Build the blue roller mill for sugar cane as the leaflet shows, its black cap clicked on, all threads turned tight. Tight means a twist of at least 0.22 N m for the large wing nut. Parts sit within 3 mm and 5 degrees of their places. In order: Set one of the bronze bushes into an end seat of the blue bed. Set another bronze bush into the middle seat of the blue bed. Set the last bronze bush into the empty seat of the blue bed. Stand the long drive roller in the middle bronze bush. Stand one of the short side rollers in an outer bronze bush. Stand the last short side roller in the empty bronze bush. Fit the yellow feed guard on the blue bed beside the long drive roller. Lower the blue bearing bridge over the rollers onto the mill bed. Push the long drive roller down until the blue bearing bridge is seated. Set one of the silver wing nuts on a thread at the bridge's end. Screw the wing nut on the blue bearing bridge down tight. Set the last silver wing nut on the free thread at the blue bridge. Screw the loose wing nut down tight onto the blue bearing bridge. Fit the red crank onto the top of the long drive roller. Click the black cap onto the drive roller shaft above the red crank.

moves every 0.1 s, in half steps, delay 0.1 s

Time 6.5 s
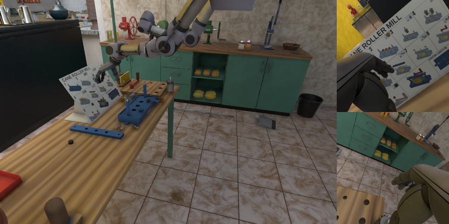C529 R475575622496600503557500582096t515488623i526605624m505606625r484606622l460602603e533549564 L413607533500600500596500473096t515512623i526395624m505394625r484394622l460398603e499541475

hold
B500498503
B499494512
B497488524
B496481536
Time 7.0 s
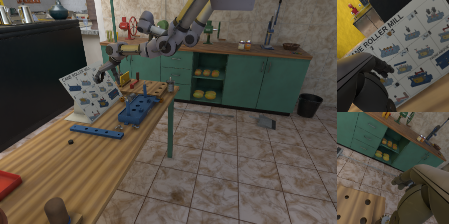C529 R470575621496600503553500585096t515488623i526605624m505606625r484606622l460602603e531549565 L413607529500600500597500477096t515512623i526395624m505394625r484394622l460398603e501541475

B496475547
B495471556
B495466566
B494462572
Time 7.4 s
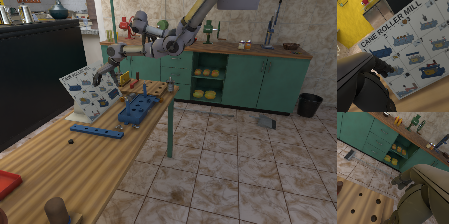C529 R457575616496600502540500591096t515488623i526605624m505606625r484606622l460602603e525549570 L413607517500600500600500491096t515512623i526395624m505394625r484394622l460398603e509541476

B494460577
B494458580
B494458581
B494458580
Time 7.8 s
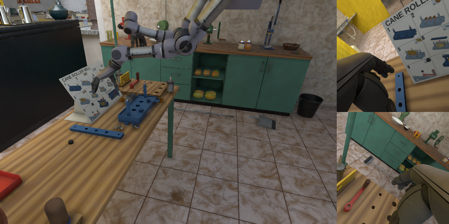C529 R438575605495600501519500598096t515488623i526605624m505606625r484606622l460602603e514549576 L418607499500600500599500514096t515512623i526395624m505394625r484394622l460398603e520541480

B494458580
B494461574
B495465567
B495469559
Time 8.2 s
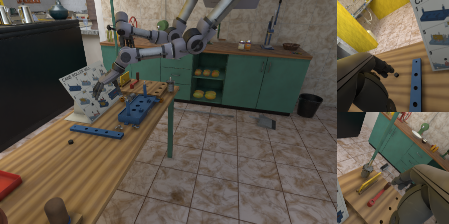C529 R423575591495600500497500600096t515488623i526605624m505606625r484606622l460602603e503549579 L426607482500600500594500535096t515512623i526395624m505394625r484394622l460398603e529541487

B496474551
B496480540
B497485530
B498491517
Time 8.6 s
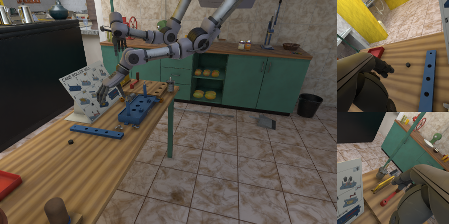C529 R415575581495600499484500599096t515488623i526605624m505606625r484606622l460602603e497549579 L432607474500600500588500547096t515512623i526395624m505394625r484394622l460398603e534541491

hold
hold
hold
hold
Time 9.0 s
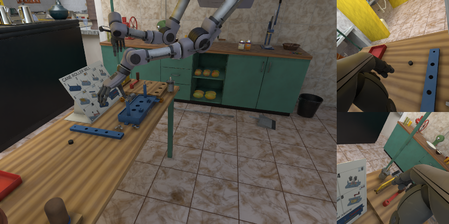C529 R415575580495600499483500599096t515488623i526605624m505606625r484606622l460602603e496549579 L432607473500600500588500548096t515512623i526395624m505394625r484394622l460398603e534541492

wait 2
L502502497500498500500
L505504489499494502500
L508506479498488503500
L512508470496484507500
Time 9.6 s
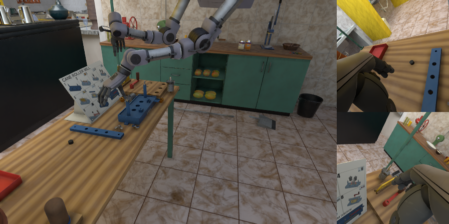C529 R415575580495600499483500599096t515488623i526605624m505606625r484606622l460602603e496549579 L433607471499600499586502551096t515512623i526395624m505394625r484394622l460398603e535541492

L516508463495480508500
L522510455495476511500
L525510445494470513500
L530508438492468516500
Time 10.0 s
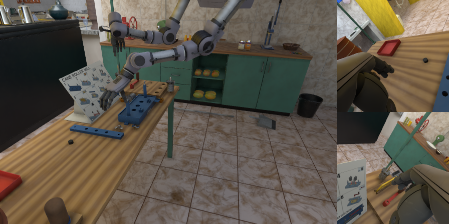C529 R415575580495600499483500599096t515488623i526605624m505606625r484606622l460602603e496549579 L437609461492600495575510565096t515512623i526395624m505394625r484394622l460398603e540545491

L534506431490466520500
L540504426489464524500
L545498422489464529500
L547490421487464532500
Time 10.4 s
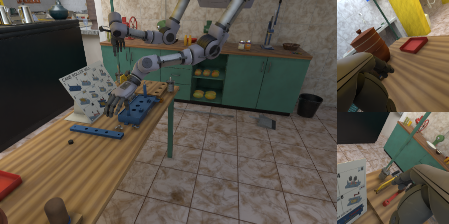C529 R415575580495600499483500599096t515488623i526605624m505606625r484606622l460602603e496549579 L444610446477596485554526580096t515512623i526395624m505394625r484394622l460398603e548549491

L554484418485466535500
L556476422484470540500
L560468424484474544500
L556452427482480548500
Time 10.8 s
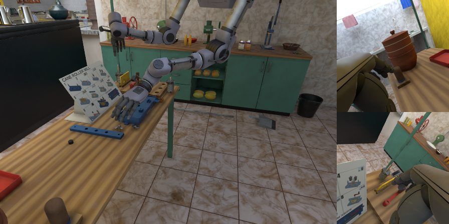C529 R415575580495600499483500599096t515488623i526605624m505606625r484606622l460602603e496549579 L455604429457584468525545586096t515512623i526395624m505394625r484394622l460398603e559554490

L541422431476492553500
L516380444467514560500
L496350469461538558500
L490344501461556546500
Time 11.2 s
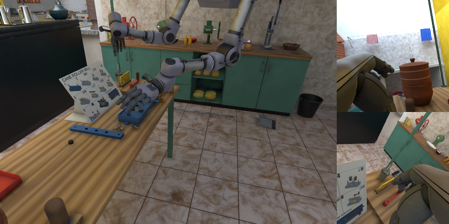C529 R415575580495600499483500599096t515488623i526605624m505606625r484606622l460602603e496549579 L459581417425553459509568572096t515512623i526395624m505394625r484394622l460398603e570557489

L496362528467566529500e548506481
L508388548475568513500e548504481
L520418555486564496500e548504481
L532444554491556480500
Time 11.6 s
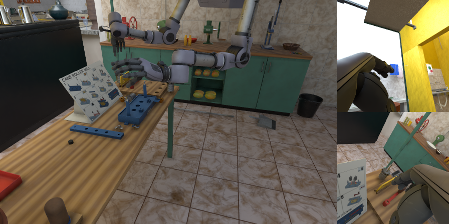C529 R415575580495600499483500599096t515488623i526605624m505606625r484606622l460602603e496549579 L459557427408539491530581550096t515512623i526395624m505394625r484394622l460398603e580558485

L544470542497544467500
L555484530502532459500
L561496515506516454500
L568500501507502452500
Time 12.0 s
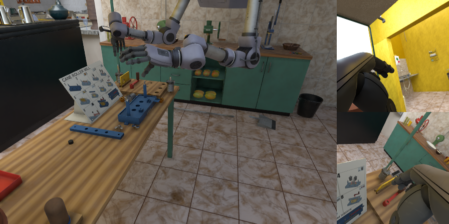C529 R415575580495600499483500599096t515488623i526605624m505606625r484606622l460602603e496549579 L471554434423563512562568540096t515512623i526395624m505394625r484394622l460398603e589557481

L574500488507490455500
L578496478508480458500
L575492474508474465500
L572486472508468469500
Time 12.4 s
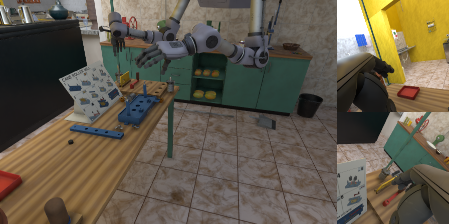C529 R414575580495600499483500599096t515488623i526605624m505606625r484606622l460602603e496549579 L488554430444583508573544552096t515512623i526395624m505394625r484394622l460398603e597556478

L569482473504466474500
L564480474503466481500
L557482477502470485500
L545482481502474489500
